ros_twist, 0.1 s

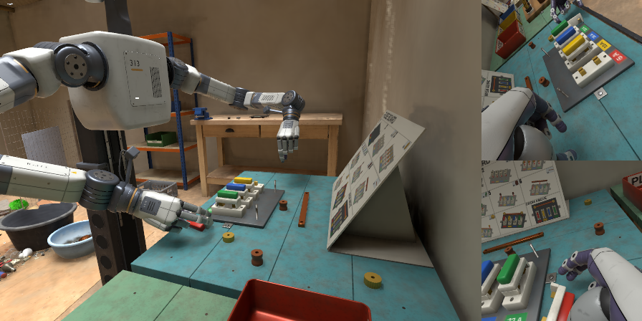R 371 -170 847, 20 80 -57, 97 -24 0, 78, tips 15 0 124, 23 93 125, 6 93 126, -10 40 66, -21 39 59. L 509 243 898, 0 0 -100, -3 100 0, 13, tips 15 -27 125, 15 -67 125, 6 -43 74, -10 -40 66, -21 -39 60. Base. Camera 734 -684 1138, -38 89 -25, 92 38 -5

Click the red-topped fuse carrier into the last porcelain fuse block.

right_twist: {linear: {x: 0.003, y: 0.016, z: -0.076}, angular: {x: 0.00, y: 0.00, z: 0.00}}
right_gripper: {position: 0.078}
right_thumb: {thumb_x: 0.000, thumb_y: 0.000, thumb_z: 0.000}
right_index: {index_x: 0.000, index_y: 0.000, index_z: 0.000}
right_middle: {middle_x: 0.000, middle_y: 0.000, middle_z: 0.000}
right_ring: {ring_x: 0.000, ring_y: 0.000, ring_z: 0.000}
right_little: {little_x: 0.000, little_y: 0.000, little_z: 0.000}
left_twist: {linear: {x: 0.000, y: 0.000, z: 0.000}, angular: {x: 0.00, y: 0.00, z: 0.00}}
left_gripper: {position: 0.013}
left_thumb: {thumb_x: 0.000, thumb_y: 0.000, thumb_z: 0.000}
left_index: {index_x: 0.000, index_y: 0.000, index_z: 0.000}
left_middle: {middle_x: 0.000, middle_y: 0.000, middle_z: 0.000}
left_ring: {ring_x: 0.000, ring_y: 0.000, ring_z: 0.000}
left_little: {little_x: 0.000, little_y: 0.000, little_z: 0.000}
cmd_vel: {linear: {x: 0.000, y: 0.000}, angular: {z: 0.00}}
